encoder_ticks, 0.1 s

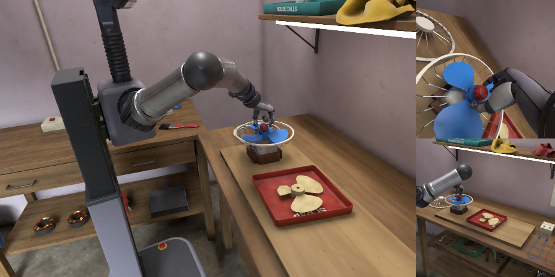R joints 141 49 34 120 73 49 -103, 503 -164 156, 0 1 -100, 100 -7 0, 27, tips 13 12 105, 13 66 105, 6 36 62, -8 34 55. Torso joints 735. Camera -14 -981 588, 30 85 -44, 92 -38 -9
3653,2602,2437,3412,2874,2604,876,27,13,12,105,13,66,105,6,36,62,-8,34,55,735

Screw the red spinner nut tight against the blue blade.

3662,2641,2423,3403,2913,2525,698,27,13,11,105,13,66,105,6,36,62,-8,34,55,735
